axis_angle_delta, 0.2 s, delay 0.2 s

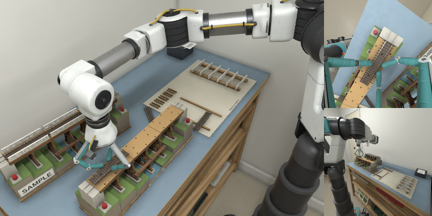R 612 -27 140, 0 0 -100, 74 -67 0, 25, tips 0 -23 166, 13 10 165, -13 10 165. Base. Camera 500 481 817, -7 -75 -66, -100 9 0

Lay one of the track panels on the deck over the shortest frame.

position: 0.0 0.0 -0.3; rotation: -0.33 -0.49 0.81 0.4; gripper: 1.1; thumb: 0.0 0.6 -0.3; index: -0.2 -0.4 -0.1; middle: 0.2 -0.4 -0.1
base: 0.0 0.0 0.0
